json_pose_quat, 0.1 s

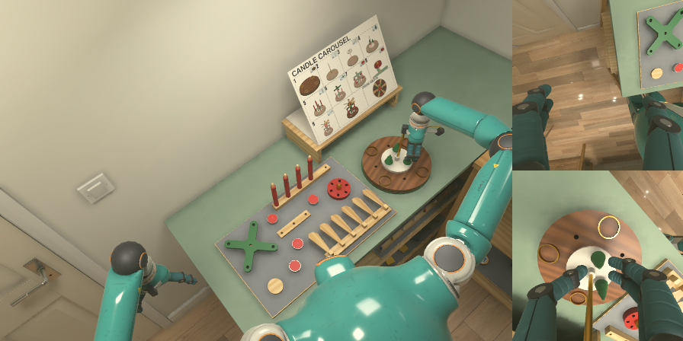R 469 -477 107, -4 3 -100, -85 53 5, 29, tips 0 -23 145, 12 23 147, -12 23 147. L 270 418 314, 1 1 -100, 0 -100 -1, 126, tips 0 75 145, 12 -74 147, -12 -74 147. Base. Camera -161 193 1286, 56 -11 -82, -38 -92 -14
{"right": {"position": [0.469, -0.477, 0.107], "rotation": [0.008, 0.487, -0.873, -0.022], "gripper": 0.029, "thumb": [0.000, -0.023, 0.145], "index": [0.012, 0.023, 0.147], "middle": [-0.012, 0.023, 0.147]}, "left": {"position": [0.270, 0.418, 0.314], "rotation": [0.004, -1.000, 0.000, -0.004], "gripper": 0.126, "thumb": [0.000, 0.075, 0.145], "index": [0.012, -0.074, 0.147], "middle": [-0.012, -0.074, 0.147]}, "base": [0.000, 0.000, 0.000]}

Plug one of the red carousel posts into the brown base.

{"right": {"position": [0.456, -0.465, 0.147], "rotation": [0.008, 0.471, -0.882, -0.022], "thumb": [0.000, -0.024, 0.145], "index": [0.012, 0.022, 0.147]}}
